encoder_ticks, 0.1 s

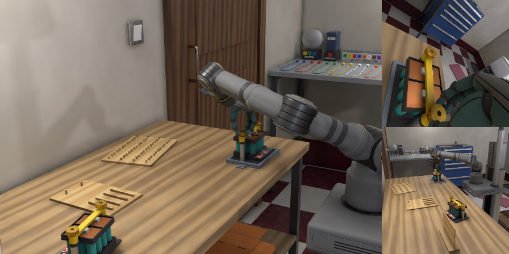R joints 125 -64 87 80 28 103 95, 453 -30 107, 0 0 -100, -63 -78 0, 19, tips 13 23 104, 20 55 105, 5 54 104. Torso joints 424. Base. Camera -134 1259 573, 49 -82 -30, -86 -51 -3
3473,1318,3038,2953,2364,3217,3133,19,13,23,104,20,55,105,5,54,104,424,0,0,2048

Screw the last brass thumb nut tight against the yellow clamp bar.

3379,1349,3022,3054,2329,3069,2987,18,13,22,104,20,56,105,5,55,104,424,0,0,2048
